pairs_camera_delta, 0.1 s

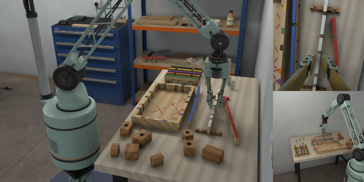R 401 67 1593, 4 90 43, 94 12 -32, 24. Base. Camera 1682, -4 -90 -44

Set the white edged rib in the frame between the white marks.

position x=+0 y=+11 z=+6 rotation rx=+0.0 ry=+0.1 rz=-0.1 | base forward=+0 left=+0 turn_left=+0.0
